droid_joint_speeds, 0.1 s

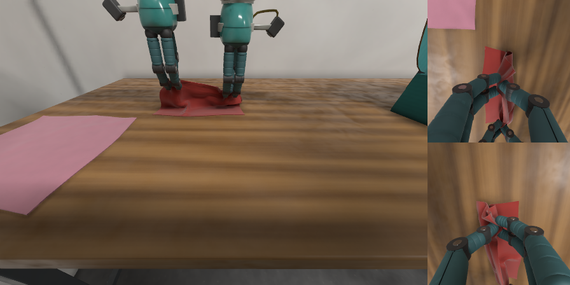R joints 101 41 -66 94 77 -93 -106, 531 -41 848, 12 0 -99, -99 1 -12, 0, tips 0 -9 146, 12 3 147, -12 4 147. L joints 105 53 -71 105 -98 88 75, 517 88 870, 16 0 -99, 99 0 16, 0, tips 0 8 146, 12 -5 147, -12 -5 147. Torso joints 397. Base. Head 0 35. Camera 185 0 940, 82 0 -57, 0 -100 0

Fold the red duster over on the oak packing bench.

[-0.08, -0.07, 0.01, -0.23, 0.16, 0.01, -0.18, 1.00, 0.000, 0.000, 0.000, 0.000, 0.000, 0.000, 0.000, 0.000, 0.000, -0.01, -0.02, -0.13, -0.08, 0.12, -0.09, -0.05, 1.00, 0.000, 0.000, 0.000, 0.000, 0.000, 0.000, 0.000, 0.000, 0.000, 0.003, 0.000, 0.000, 0.00, 0.00, 0.00]
